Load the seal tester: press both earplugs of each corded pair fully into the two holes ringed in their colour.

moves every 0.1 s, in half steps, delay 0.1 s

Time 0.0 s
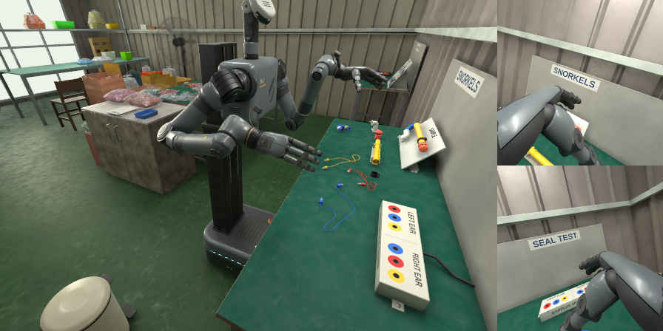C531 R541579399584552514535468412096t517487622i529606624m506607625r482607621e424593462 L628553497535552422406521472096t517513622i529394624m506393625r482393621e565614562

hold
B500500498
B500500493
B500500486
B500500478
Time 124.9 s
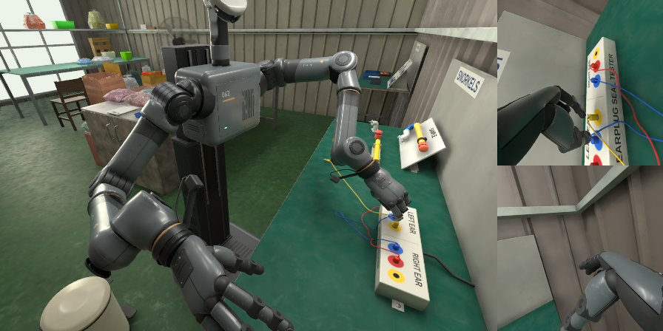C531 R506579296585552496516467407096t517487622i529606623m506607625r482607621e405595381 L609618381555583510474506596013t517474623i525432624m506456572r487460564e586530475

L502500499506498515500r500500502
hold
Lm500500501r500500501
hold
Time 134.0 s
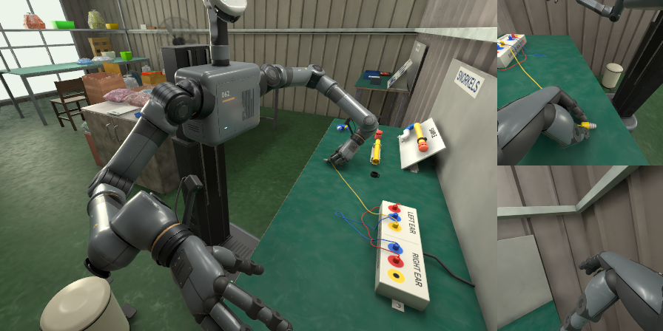C531 R506579295585552496516468407096t517487622i529606623m506607625r482607621e405595381 L598638491451579538541483590001t516468623i524443625m506456575r487460566e578551542

L499474498494500497500t501491497i499508497
L497460490490500494500t502495499i500504499m500500497r500500497
L493452472486498492500t502497499i500503499m500500497r500500497
L489454453482496489500m500500497r500500497
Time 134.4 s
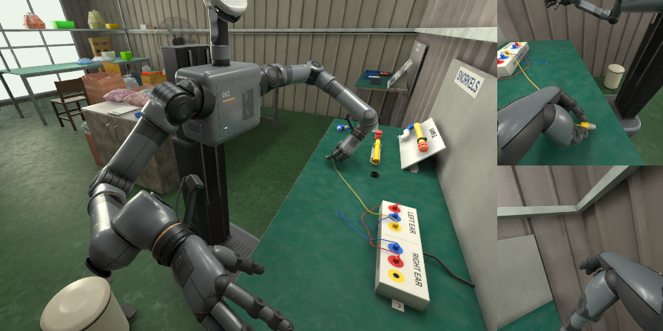C531 R506579296585552496516467407096t517487622i529606623m506607625r482607621e405595380 L598630488454583531540488591001t516467623i524443625m506456571r487460563e576545545

L485462435480496486500m500500497r500499498
L482474420480496486500
L481482412479496487500
L481488407478494485500t502495499i500504499m500500499r500499499
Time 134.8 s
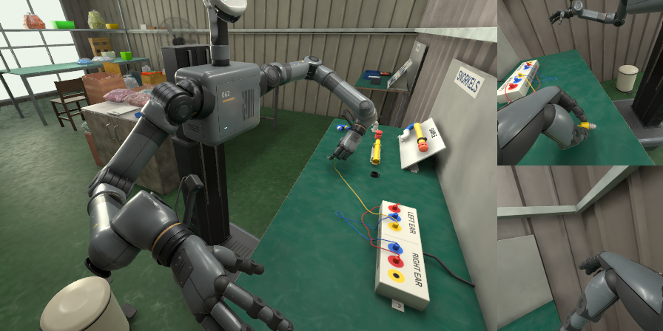C531 R506579295585552496516467407096t517487622i529606623m506607625r482607621e405595380 L594624471463591517536498593001t516467623i524443625m506456568r487459561e575542546

L480488405479494484500t502493498i500505498m500500498r500499498
L478488406479494484500t502492498i500506498
L477488405479494484500i499508497m500500497r500499498
L478490406479494484500t501491498m500499498r500499498
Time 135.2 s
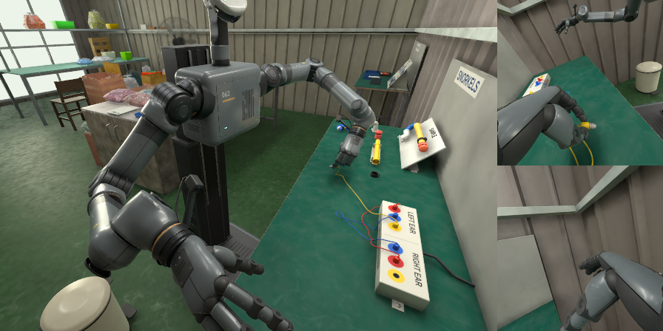C531 R506579295585552496516467407096t517487622i529606623m506607625r482607621e405595381 L590622449473596501532508594001t516467623i524443625m506456566r487458559e577545543

L480490405479492484500i499509497m500499498
L480490405481492483500t502490498
L479492404482492481500t503490497i499510497r500500499
L479492404482492481500
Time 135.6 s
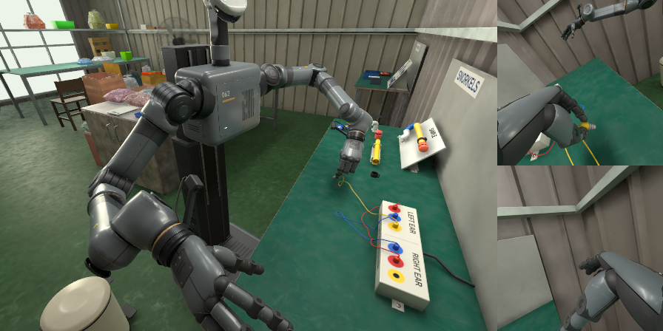C531 R506579295585552496516467407096t517487622i529606623m506607625r482607621e405595380 L586620427486598486529517594000t516466623i524444625m506455564r486457557e581551538

L477490405483492482500
L479490404485492481500
L477490405484490480500
L477490405484490480500
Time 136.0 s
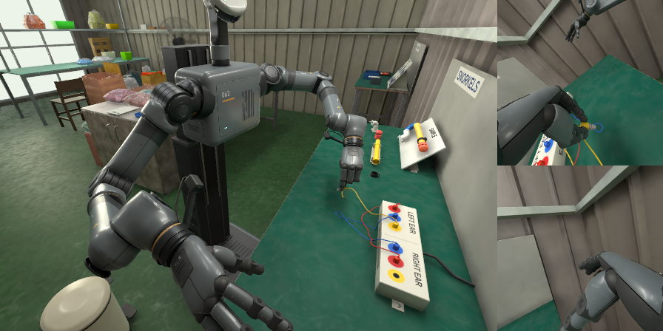C531 R506579295585552496516467407096t517487622i529606623m506607625r482607621e405595380 L581618406501597474527525593000t516466623i524444625m506455564r486457556e585559527

L477492405484490480500
L479494404485490479500
L481494403488490479500
L481492403488490479500
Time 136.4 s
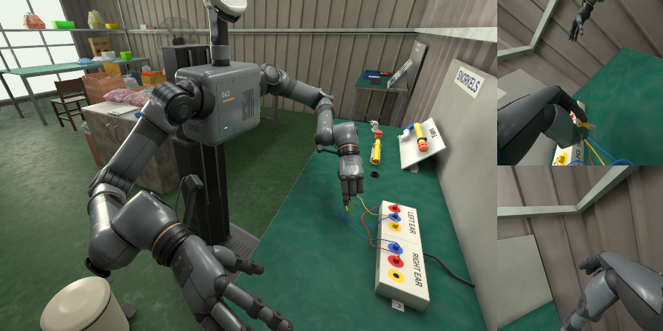C531 R506579296585552496516467407096t517487622i529606623m506607625r482607621e405595380 L576615384516592465525531592000t516466623i524444625m506455564r486457556e583577512

L481494403487490477500
L480496405489490476500
L480496405489490476500
L483496406490490478500
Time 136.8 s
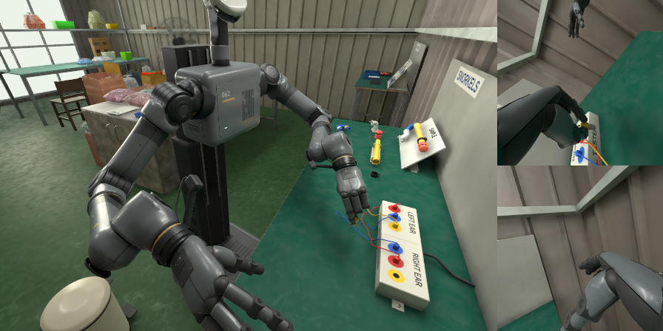C531 R506579295585552496516467407096t517487622i529606623m506607625r482607621e405595380 L572613362533585458524535590000t516466623i524444625m506455564r486457556e576589492

L494498413491492477500
L507502424490492475500
L529506442490490475500
L548508456492490474500
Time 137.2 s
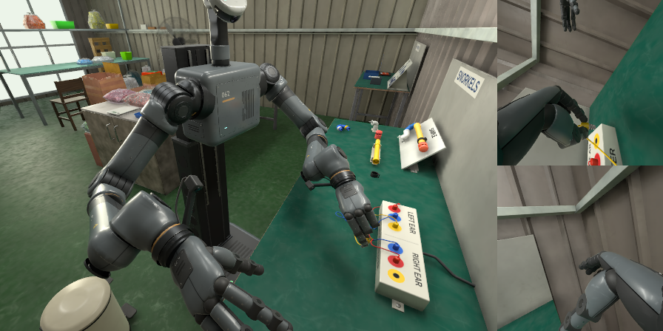C531 R506579295585552496516468407096t517487622i529606623m506607625r482607621e405595380 L573612345550574455525537589000t516466623i524444625m506455564r486457556e567594476

L557512467493492476500
L556512472492492479500
L545510478495494484500
L530508485497496488500e496494486
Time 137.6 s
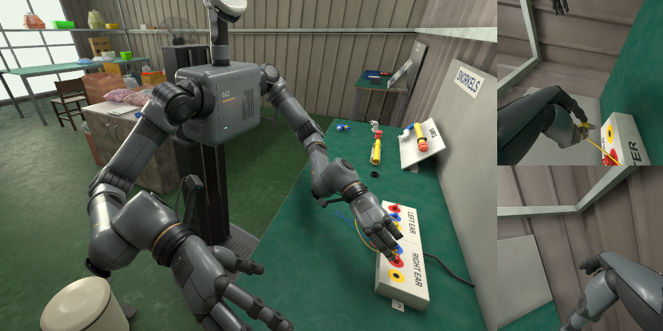C531 R506579295585552496516468407096t517487622i529606623m506607625r482607621e405595381 L585614339562564455526537589000t516466623i524444625m506455564r486457556e563595470

L517502493t502491498
L506500499t502494499i500506498
Lt502495499i500505498m500501502r500501502
hold
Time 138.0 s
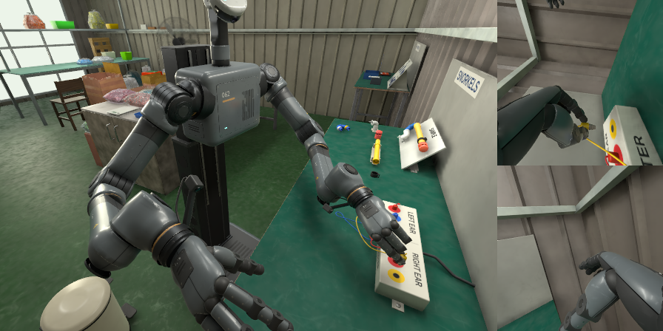C531 R506579295585552496516467407096t517487622i529606623m506607625r482607621e405595380 L587614338565562455527537589001t516467624i524444625m506455564r486457557e563594469

Lm500501503r500501503
hold
hold
L500506500
L501518497
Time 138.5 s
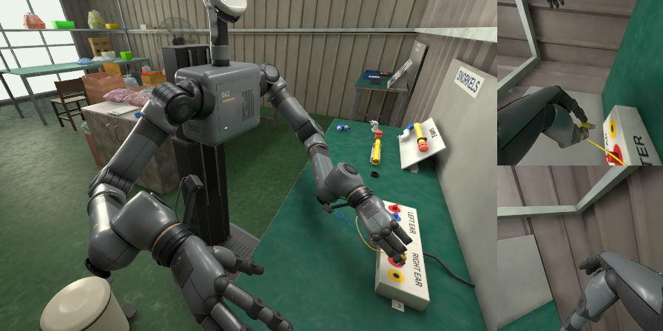C531 R506579295585552496516467407096t517487622i529606623m506607625r482607621e405595380 L587614337565562455527537589000t516467624i524444625m506456567r487458560e563594469

L502526496499500503500
L503530494500500504500
L502528496
L500520500
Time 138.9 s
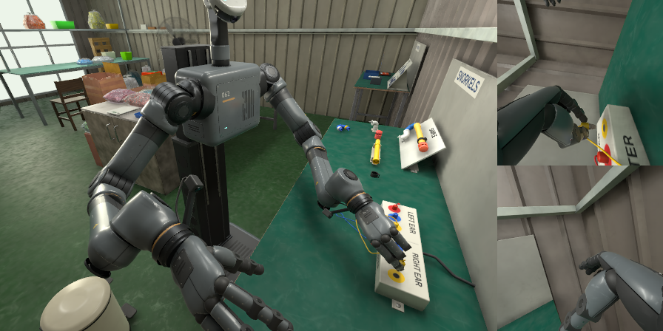C531 R506579295585552496516468407096t517487622i529606623m506607625r482607621e405595380 L588620336563563455526538589000t516467624i524444625m506456567r487458560e560596468

L501516502
L500514500
L500510500
hold
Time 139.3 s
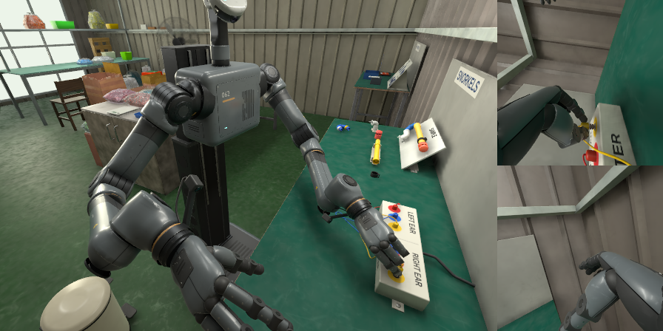C531 R506579295585552496516467407096t517487622i529606623m506607625r482607621e405595380 L588624336563563455526538589000t516467624i524444625m506456567r487458560e558597467

hold
L500502500
L500506500
L501510502
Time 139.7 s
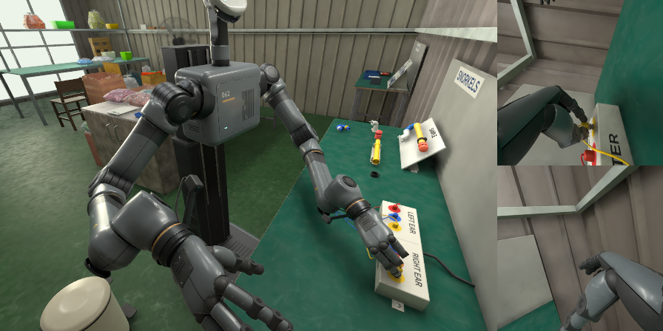C531 R506579295585552496516467407096t517487622i529606623m506607625r482607621e405595380 L587624336563563455526538589000t516467624i524444625m506456567r487458560e558597467

L503512501
L503510501t501496499i500504499
L501504502t501499500i500502500
L500498500501500502500t500501500i500499500
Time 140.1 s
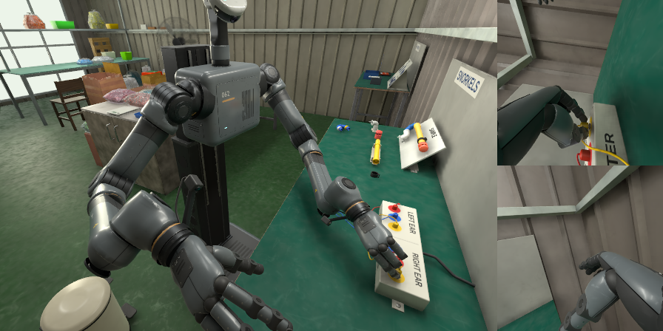C531 R506579296585552496516467407096t517487622i529606623m506607625r482607621e405595380 L587626337563563455526538589000t515466623i524443625m506456567r487458560e557598467

L501492497510502506500t500502500
L502486496522502510500t500502500i500498499
L504478500528502512500t500503500i500498500
L506470506529502513500t501505500i501493500m500500501r500500501
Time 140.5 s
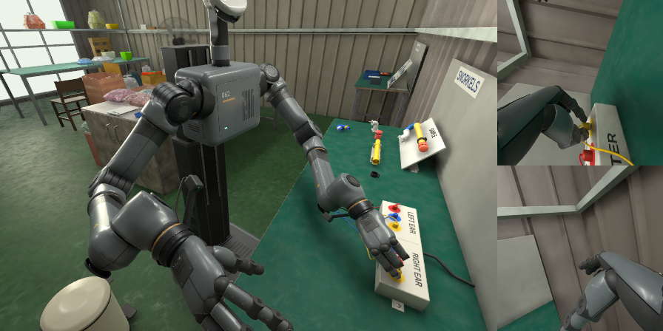C531 R506579295585552496516468407096t517487622i529606623m506607625r482607621e405595380 L588624336560570461525529592003t515469624i525442625m506456567r487458560e565588465

L508470518529502513500t501506500i501492500m500500504r500501504
L511476526529502513500t501504500m500500506r500501505e544432496
L507488517529500513500m500500506r500501505
L502496503526498513500
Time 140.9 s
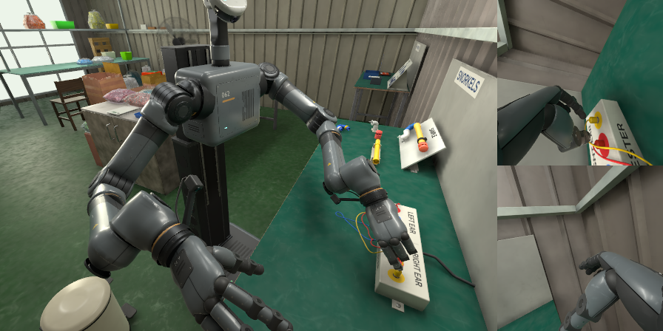C531 R506579295585552496516467407096t517487622i529606623m506607625r482607621e405595380 L590619341553582477524511596012t516474624i525434625m506456572r487459564e574574463

L498500497517498509500m500500502r500500502
Lm500500501
hold
hold
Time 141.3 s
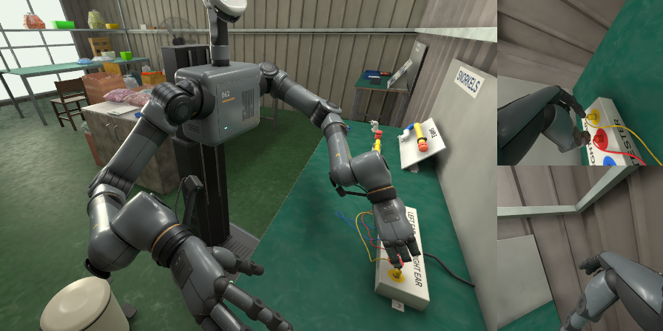C531 R506579295585552496516468407096t517487622i529606623m506607625r482607621e405595381 L590619341549586486523503597013t516475624i525433625m506456574r487460566e573571460

hold
L502502499
L504506495
L505512497
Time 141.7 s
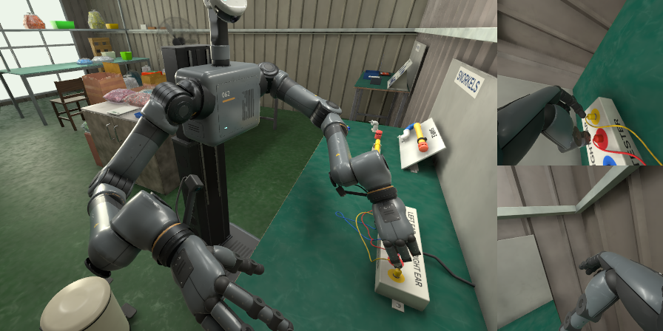C531 R506579295585552496516468407096t517487622i529606623m506607625r482607621e405595380 L590619341549586486523503597013t516475624i525433625m506456574r487460566e573571459

L502516499
L502520499
L502524499
L503524501i500499501
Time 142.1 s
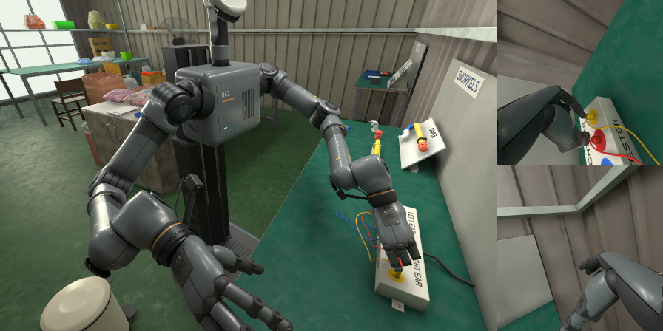C531 R506579296585552496516467407096t517487622i529606623m506607625r482607621e405595380 L590622340549586485523503597013t516475624i525434624m506456575r487460566e571573458

L504528502503500501500i500498501
L504532502i500497501
L505536501
Li500495502
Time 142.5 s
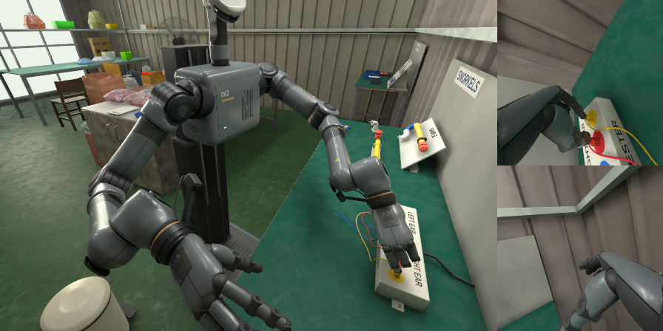C531 R505579296585552496516467407096t517487622i529606623m506607625r482607621e405595381 L590622339549586484523505597012t516475624i525436624m506456575r487460566e571573458

hold
Li501493503
L506536506i501492503
L506532506i501491503
L504518502i501490502
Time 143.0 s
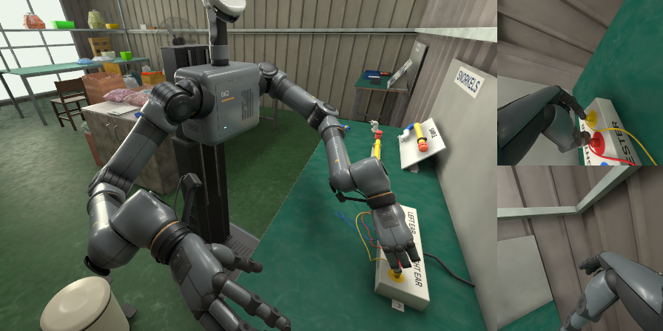C531 R505579296585552496516467407096t517487622i529606623m506607625r482607621e405595381 L590622339549586483523506597011t516475624i525436624m506456575r487460566e571573458

L497498502t501501500i501489502
L477468513t501507500i502482501
L460436528t501510500i502482499
L462426543t500509500i501495499e533478537
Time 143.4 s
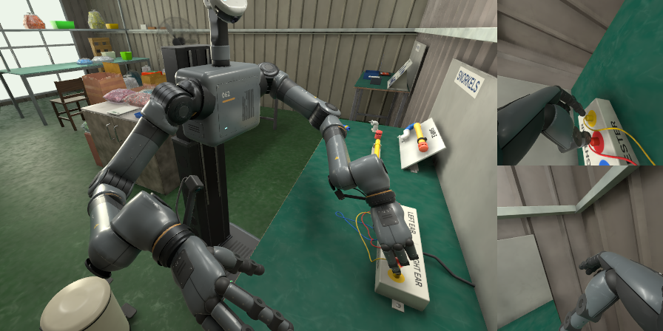C531 R506580295585552496516468407096t517487622i529606623m506607625r482607621e405595380 L587618341548586486523503597022t517478624i526422626m506456575r487460566e574572462

L473432546i500503499e531478538
L481440543e527480535
L484444540
L488456530
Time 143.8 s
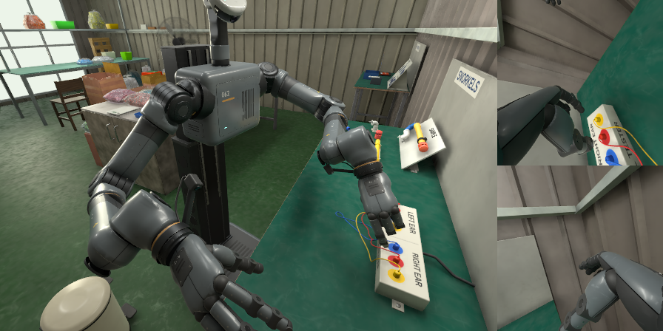C531 R506579296585552496516467407096t517487622i529606623m506607625r482607621e405595381 L581604351548586486523503597029t517485624i526421625m506456575r487460566e581568469

L490472522i500501500
L495486512
hold
hold
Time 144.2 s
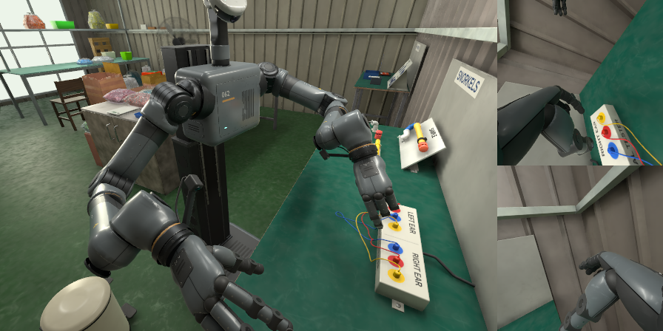C531 R506579296585552496516467407096t517487622i529606623m506607625r482607621e405595380 L579598355548586486523503597029t517485624i526422625m506456575r487460566e582566471

hold
hold
hold
hold
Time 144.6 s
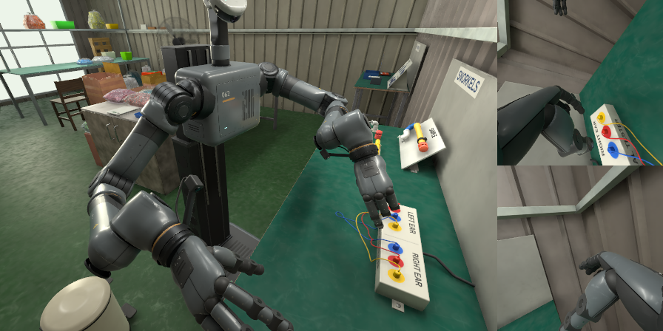C531 R506579295585552496516467407096t517487622i529606623m506607625r482607621e405595381 L579598355548586486523503597029t517485624i526422625m506456575r487460566e582566471

hold
hold
hold
hold
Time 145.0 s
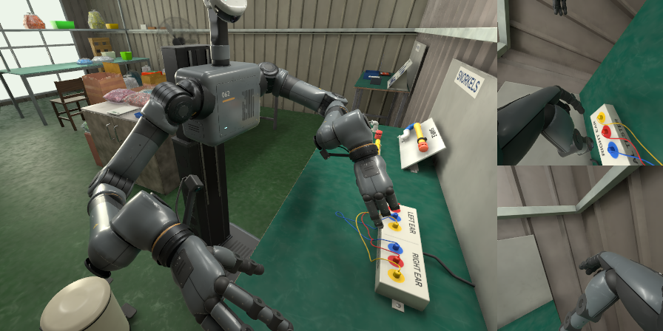C531 R506579295585552496516468407096t517487622i529606623m506607625r482607621e405595381 L580598355548586486523503597029t517485624i526423625m506456575r487460566e582566471

hold
